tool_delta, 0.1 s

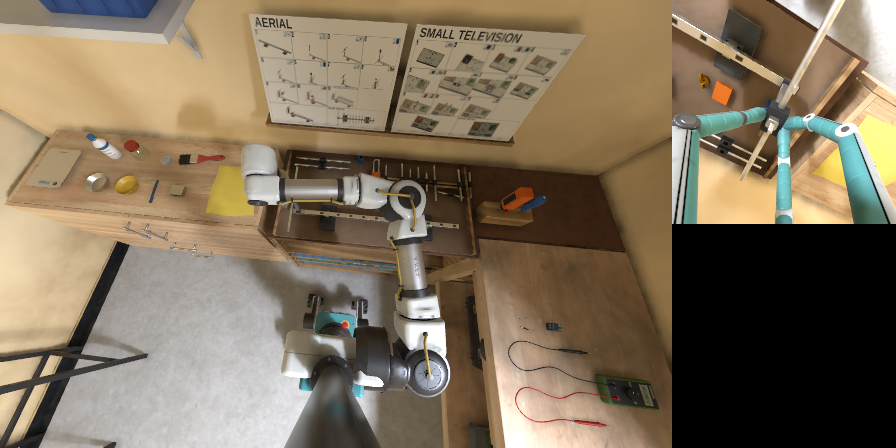R -175 740 396, 5 98 21, -99 2 12, 12, tips 0 -29 198, 3 2 199, -4 2 200. Base. Camera 933, 0 93 36, 100 0 0

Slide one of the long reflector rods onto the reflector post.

R510501547500500500515t500520494i474485486m526485486 B500500500
